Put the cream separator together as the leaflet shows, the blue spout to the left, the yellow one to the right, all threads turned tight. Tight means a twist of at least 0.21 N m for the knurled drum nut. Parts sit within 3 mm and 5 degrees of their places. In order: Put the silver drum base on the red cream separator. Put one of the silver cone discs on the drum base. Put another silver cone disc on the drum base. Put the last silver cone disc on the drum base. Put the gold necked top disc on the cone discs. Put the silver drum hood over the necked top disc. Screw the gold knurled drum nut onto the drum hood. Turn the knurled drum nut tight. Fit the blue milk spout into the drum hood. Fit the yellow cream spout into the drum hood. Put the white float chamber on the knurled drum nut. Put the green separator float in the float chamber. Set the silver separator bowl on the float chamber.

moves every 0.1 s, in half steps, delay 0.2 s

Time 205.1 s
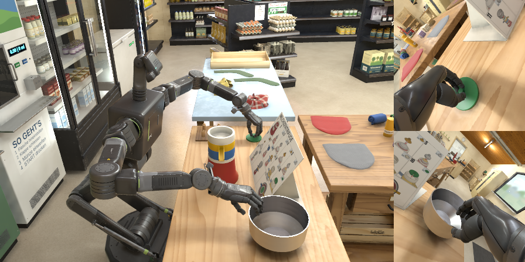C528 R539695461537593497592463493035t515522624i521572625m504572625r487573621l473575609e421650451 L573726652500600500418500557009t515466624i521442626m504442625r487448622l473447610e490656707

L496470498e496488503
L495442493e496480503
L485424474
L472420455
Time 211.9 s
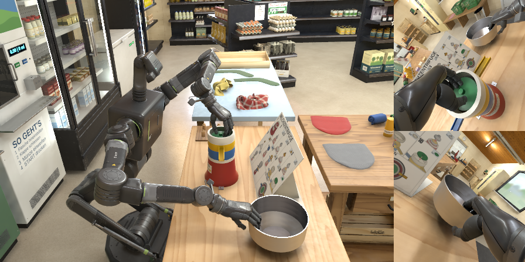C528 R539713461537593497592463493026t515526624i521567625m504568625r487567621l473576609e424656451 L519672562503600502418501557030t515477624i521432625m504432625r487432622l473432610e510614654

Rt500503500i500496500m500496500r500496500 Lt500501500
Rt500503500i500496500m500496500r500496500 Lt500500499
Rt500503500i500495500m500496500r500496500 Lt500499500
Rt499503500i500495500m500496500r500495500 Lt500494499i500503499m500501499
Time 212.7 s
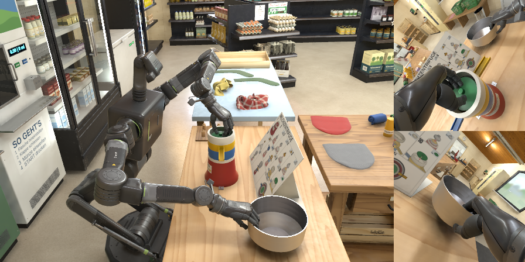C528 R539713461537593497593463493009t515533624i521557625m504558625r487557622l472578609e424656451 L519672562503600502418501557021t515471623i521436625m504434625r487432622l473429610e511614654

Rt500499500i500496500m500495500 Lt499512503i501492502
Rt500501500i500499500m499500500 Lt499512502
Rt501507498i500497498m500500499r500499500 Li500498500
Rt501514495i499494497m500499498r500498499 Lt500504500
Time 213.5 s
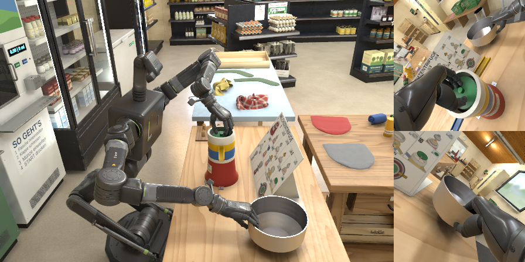C528 R539714461537593497593463493000t515538624i520551625m504552624r487559621l472578609e424656451 L519672562503600502418501557030t515476624i521432625m504432625r487432622l473429610e511614654

Rt501514495i500492497m500498499 Lt501500500
Rl500498500
Rt501512496i499494498m500499500 Lt501499500
Rt501509497i499495498
R498480504 L499484502
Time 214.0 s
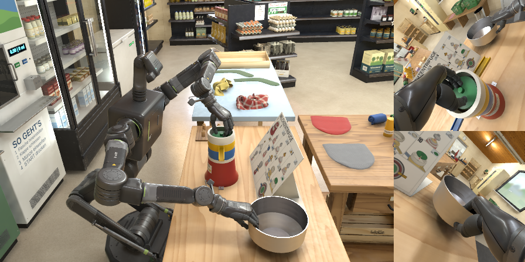C528 R539714461537593497593463493000t515538624i522550625m504551624r487559621l473576609e424656451 L519672562503600502418501557030t515476624i521432625m504432625r487432622l473429610e510614654

R497454505 L499460502t501499500
R493426514499496497500 L502442517t500499500
R485406533499492497500t501512496e476472499 L509438543500498500500
R477402547501488498500t501514495e478474499 L519450571499496502500
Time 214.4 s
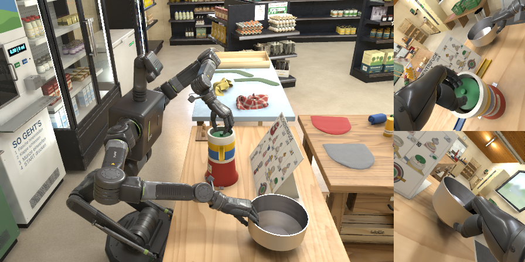C528 R539708462536593497593463493000t515536624i521550625m504551624r487558621l473576609e423655451 L520666562503600502418501557029t516476624i521432625m504432625r487432622l473429610e510613654

R474406558501484498500t502516495i499494498e478480499 L526474591497496501500
R472414562501482498500t502516494m500499499 L532494598500494500500
R474412561499482497500l500499500 L532498598500494500500e474530583
R473412560499482497500 L530498597500494500500e469534583
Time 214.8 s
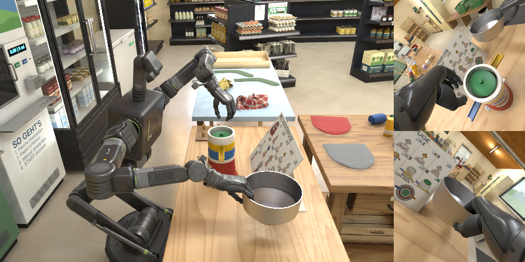C528 R534689472537593501593463502000t515537624i521550625m504551624r487558621l473576609e418650450 L524658578502600501416502555028t515475624i521432625m504432625r487432622l473429610e506613668

R470412561501482498500 L530496597500494500500e467538580
R471410564501482498500 L529496599500494500500e464542576
R472412562501482498500 L529496599499494502500e462542568
R471414564501482498500 L530496597501494503500e461540561
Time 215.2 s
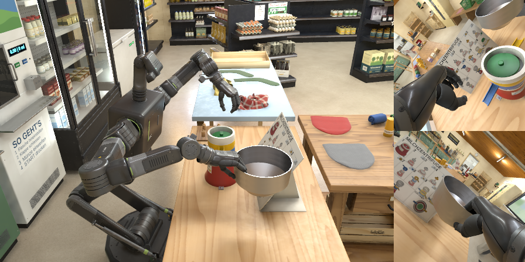C528 R528670485536593506592463515000t515537624i520550625m504551623r487558621l473575609e415647451 L531658598502600501414501551028t515475624i521432625m504432625r487432622l473429610e499621687

R469420567501482498500 L530496597502494501500
R468426573501482498500 L530496597500494500500
R464436581501482498500 L531496600500494500500
R459450587501482498500 L529496595500494500500
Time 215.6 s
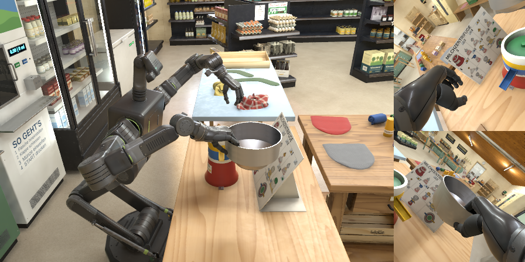C528 R521653499535593511589463527000t515537624i520550625m504551623r487558621l473575609e417642452 L538658619501600501412501547028t515475624i521432625m504432625r487432622l473429610e491630701

R457464590501480498500 L526496591500494500500
R455476594501480498500t501514495e510472507 L523498580500496500500
R456486596501482498500 L519498562500496500500
R454492596504482497500 L513496543
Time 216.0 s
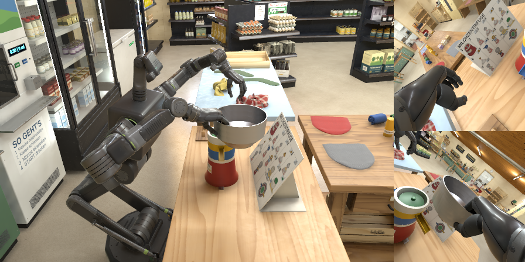C528 R513644518534593515584463539000t515538624i520550625m504551623r487558621l473575609e420636453 L544657640500600500410501543028t515475624i521432625m504432625r487432622l473429610e483640709

R455496594504482497500 L507496529
R460498583501486498500 L503498515
R465498570501488498500e518470514 L499498506
R475502548503490499500e509480509 L499496502500498500500
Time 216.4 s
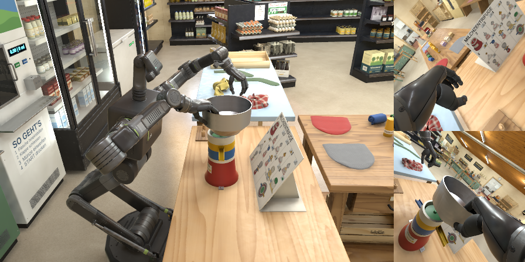C528 R503643539532593520578463550000t515537624i520550625m504551623r487558621l473575609e424630455 L547657648500600500409500542028t515475624i521432625m504432625r487432622l473429610e479643712

R484510526 L498496499
R492512511
hold
R498498499502498496500
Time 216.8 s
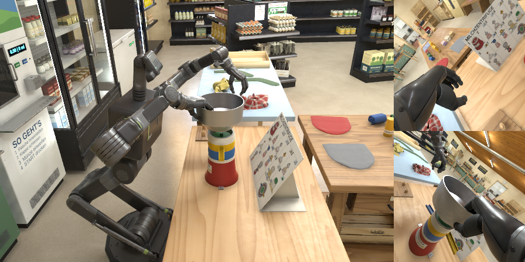C528 R499645548530593521576463554000t515537624i520550625m504551623r487558621l473575609e428625458 L548657649500600500409500541028t515475624i521432625m504432625r487432622l473429610e479643712

hold
hold
hold
hold
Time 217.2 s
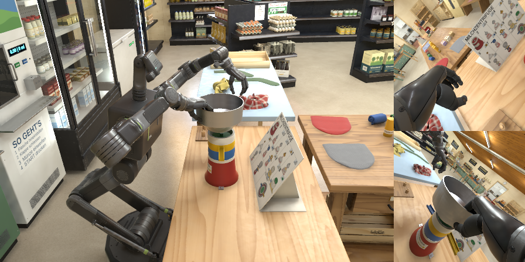C528 R499646549530593522575463554000t515537624i520550625m504551623r487558621l473575609e428625457 L548657649500600500409500541028t515475624i521432625m504432625r487432622l473429610e479643712

R497496496 L497496496
R497498496502500496500 L496496495
hold
R496496498
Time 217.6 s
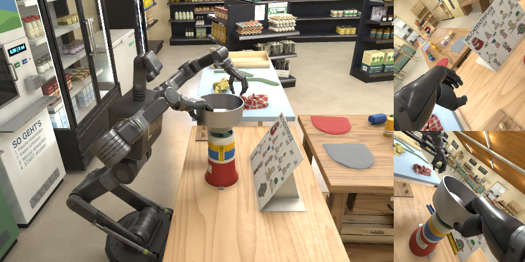C528 R499646548531593522575462554000t515537624i520550625m504551623r487558621l473575609e428626457 L548657649500600500409500541028t515475624i521432625m504432625r487432622l473429610e479643712

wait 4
Rt501514495i500494498l499499500
hold
hold
R501502494
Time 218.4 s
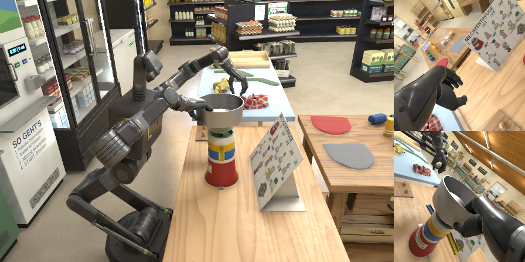C528 R499646548531592522575462554000t515537624i520550625m504551623r487558621l472575609e427626457 L547657649500600500409500541028t515475624i521432625m504432625r487432622l473429610e479643712

R505508491
R505512491
R503512495
R499508497
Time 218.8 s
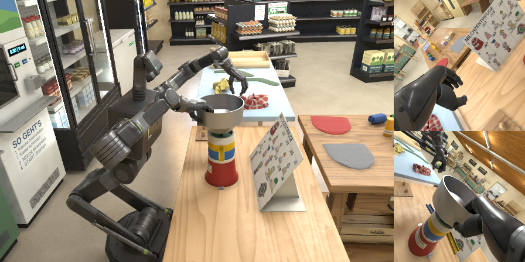C528 R500647548531593522575462554000t515537624i521550625m504551623r487558621l472575609e427627457 L547657649500600500409500541028t515475624i521432625m504432625r487432622l473429610e479643712

hold
hold
hold
hold
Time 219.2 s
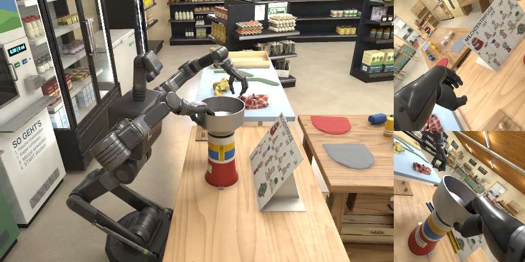C528 R500650547531593522575462554000t515537624i521550625m504551623r487558621l472575609e427628456 L547657649500600500409500541028t515475624i521432625m504432625r487432622l473429610e479643712

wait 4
R498498499
R499502497t500514495l500499500
R497506496
R496508498
R496508498
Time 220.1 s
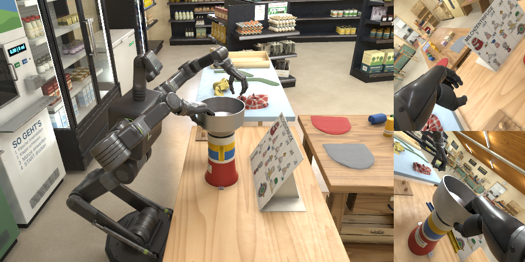C528 R501651547531592522575462554000t515537624i521550625m504551623r487558621l472574609e427628456 L547657649500600500409500541028t515475624i521432625m504432625r487432622l473429610e479643712

R498506499
hold
hold
R498500499t501512496i500496498
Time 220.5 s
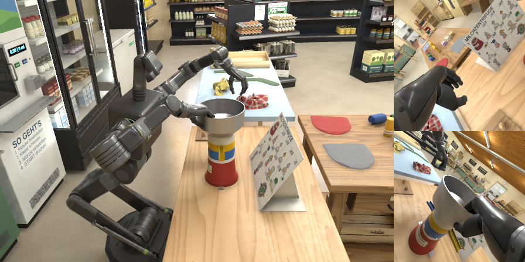C528 R501653547531592522575462554000t515537624i521550625m504551623r487558621l472574609e427630456 L547657649500600500409500541028t515475624i521432625m504432625r487432622l473429610e479643712

R498502499500500500500t500505499i500498499
Rt500499500i500501500m500501500l500501500
Rr500501500
R501502503t500498500i500501500m500502500r500503500l500503500
R502502505t500498500i500502500m500503500r500504500l500503500
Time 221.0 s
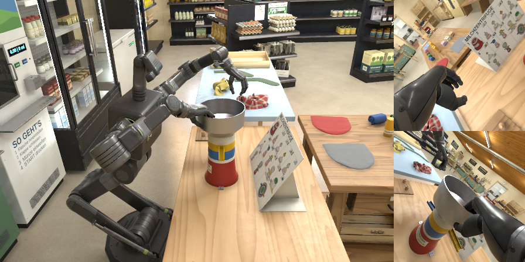C528 R500653547531593522575462554000t515536624i521551625m504552623r487558621l472575609e427629456 L547657649500600500409500541028t515475624i521432625m504432625r487432622l473429610e479643712

R501500507t500495500i500506500m500506500r500505500l500504500
R501498507t501489500i500515501m500512501r500510501l500508500
R501498507t501482499i500517500m500516501r500514501l500513500
R501492507t501480500i500518500m500519502r500518500l500515498
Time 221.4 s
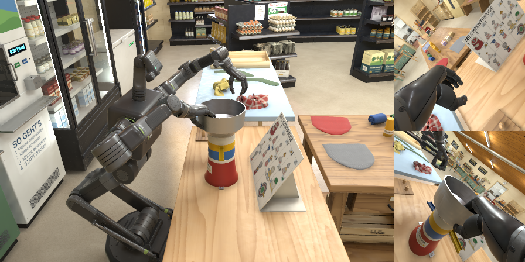C528 R501653548531593522575462554009t514532624i521555625m504556623r487563621l472579609e429629456 L547657649500600500409500541028t515475624i521432625m504432625r487432622l473429610e479643712

R500470504t500482500i500519499m500515501r500514500l500513496e501482507
R500444500t500491501i500514500m500513501r500511500l500507497e499476511
R498418499t500498500i500508500r500504500l500503499e498470512
R497406494r500501500l500499501e497470514
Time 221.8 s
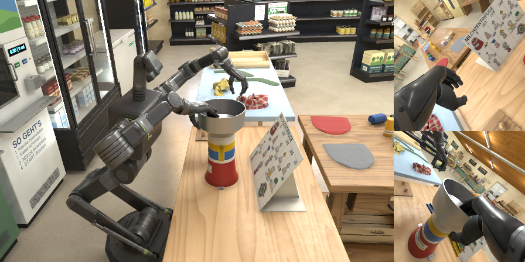C528 R502649549531592522575462554053t515510624i521579625m504577625r487582622l472596607e430627457 L547657649500600500409500541028t515475624i521432625m504432625r487432622l473429610e479643712

R490414468r500499500l500497501
R482438436l500496502
R474464412l500497501
R473486402l500496502
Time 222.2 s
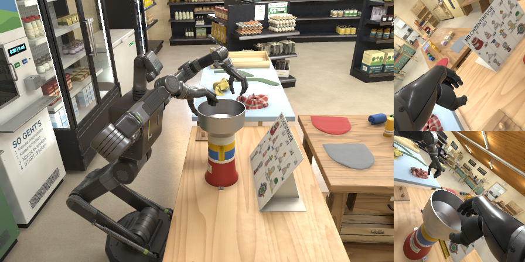C528 R501631545531592522575462554058t515510624i521583625m504583626r487585622l472595607e428622459 L547657649500600500409500541028t515475624i521432625m504432625r487432622l473429610e479643712

R474494412l500496501
R480496426l500496501
R484496437e479540489
R486498450l500496500e504548488
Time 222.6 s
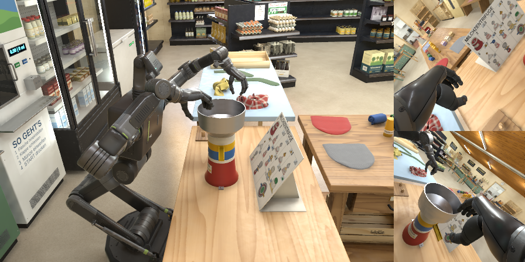C528 R495628526532592523575461554058t515510624i521583625m504583626r487584622l472590609e418633454 L547657648500600500409500541028t515475624i521432625m504432625r487432622l473429610e479643712

R488498462e522550489
R493498467l500498500e532548492
R494496469e536544496 Le497496501
R493498474e537542499
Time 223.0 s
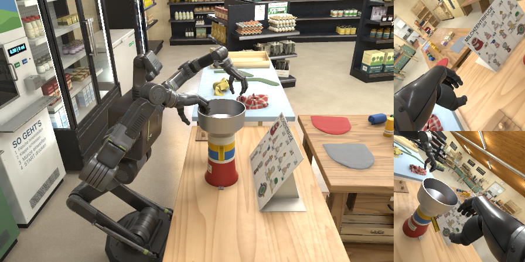C528 R493628515531592522575462554058t515510624i521583625m504583626r487584622l472586609e417643451 L547657648500600500409500541028t515475624i521432625m504432625r487432622l473429610e479643712

R493496483e521526500
R495500493e511510501
Re506502501
hold
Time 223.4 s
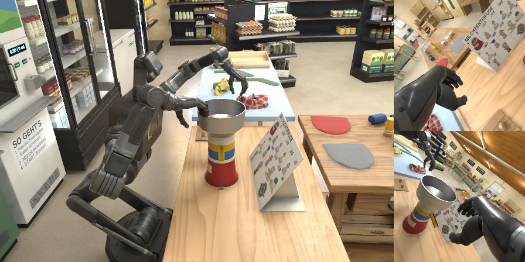C528 R492628510531592522575462554058t515510624i521583625m504583626r487584622l472586609e423651451 L547657648500600500409500541028t515475624i521432625m504432625r487432622l473429610e479643712

hold
hold
hold
hold
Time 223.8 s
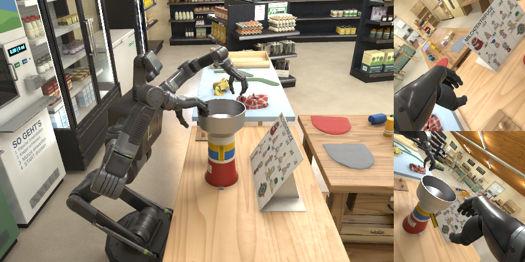C528 R492628511531592522575462554058t515510624i521583625m504583626r487584622l472586609e424652451 L547657648500600500409500541028t515475624i521432625m504432625r487432622l473429610e479642712

hold
R497498501
hold
hold
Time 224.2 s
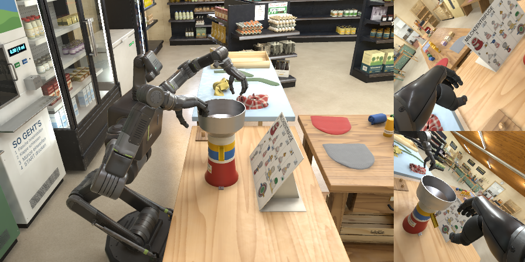C528 R492628511531592522575462554058t515510624i521583625m504583626r487584622l472586609e424652451 L547657648500600500409500541028t515475624i521432625m504432625r487432622l473429610e479642712

hold
hold
hold
hold
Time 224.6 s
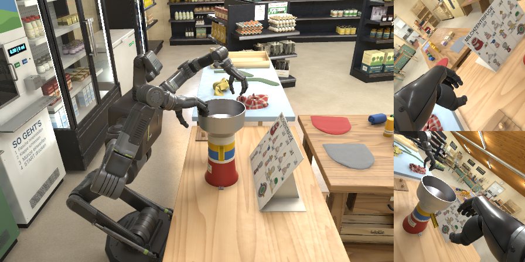C528 R492628511531592522575462554058t515510624i521583625m504583626r487584622l472586609e424652451 L547657648500600500409500541028t515475624i521432625m504432625r487432622l473429610e479642712

done
